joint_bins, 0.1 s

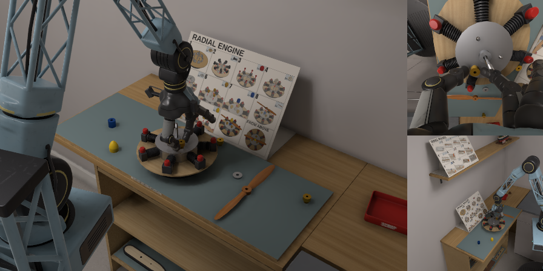R joints 11 18 -7 130 0 28 -2, 524 -156 1014, 4 -5 -100, 96 -28 6, 22, tips 0 -24 175, 30 119 161, 0 21 178, -30 120 161. Torso joints 560. Base. Camera -526 -553 1844, 77 24 -59, 31 -95 1

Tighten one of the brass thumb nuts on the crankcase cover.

128 128 129 128 126 127 122 34 128 130 128 128 128 128 128 127 128 128 128 128 128 128 128 128
